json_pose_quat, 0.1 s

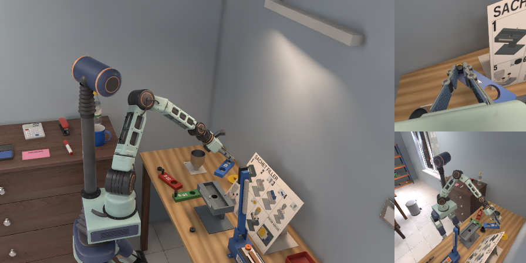R 651 238 973, 74 1 -67, 0 -100 -2, 16. Base. Camera -209 -1370 2099, 33 81 -48, 94 -33 9
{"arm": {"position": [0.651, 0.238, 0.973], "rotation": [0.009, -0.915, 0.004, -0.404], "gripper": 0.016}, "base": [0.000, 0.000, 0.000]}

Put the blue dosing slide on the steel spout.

{"arm": {"position": [0.649, 0.205, 0.993], "rotation": [-0.049, -0.906, 0.122, -0.403], "gripper": 0.000}}
